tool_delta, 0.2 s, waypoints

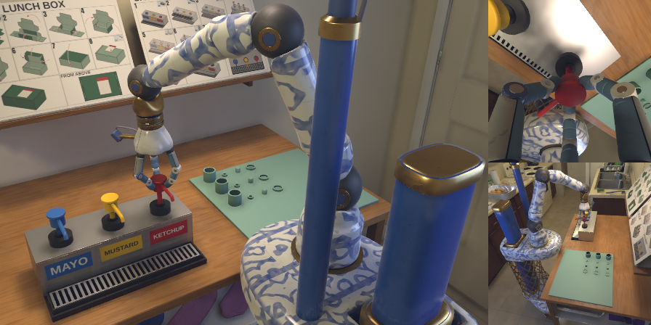R -196 592 997, 4 100 2, 69 -5 73, 26, tips 0 -20 145, 19 11 145, -18 10 146. Base. Camera 790, 1 47 88, 100 -2 0

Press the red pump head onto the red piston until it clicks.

R501500510500500500485t500518492i477488486m524485484 B500500500
